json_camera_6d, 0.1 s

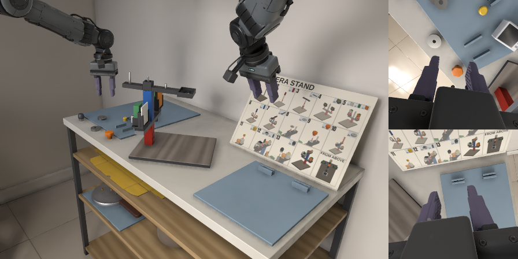R 197 -97 841, 35 65 68, 69 31 -65, 43. L -351 -147 1211, -4 92 39, 100 4 0, 42. Base. Camera 511, 4 -92 -39
{"right": {"position": [0.197, -0.097, 0.841], "rotation": [0.633, -0.695, 0.340, 0.691, 0.310, -0.653], "gripper": 0.043}, "left": {"position": [-0.351, -0.147, 1.211], "rotation": [0.017, -0.391, 0.920, 0.999, 0.044, 0.001], "gripper": 0.042}, "base": [0.000, 0.000, 0.000]}

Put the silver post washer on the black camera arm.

{"right": {"position": [0.197, -0.097, 0.841], "rotation": [0.633, -0.695, 0.340, 0.691, 0.310, -0.653], "gripper": 0.043}, "left": {"position": [-0.373, -0.123, 1.263], "rotation": [0.266, -0.371, 0.890, 0.963, 0.141, -0.229], "gripper": 0.042}, "base": [0.000, 0.000, 0.000]}
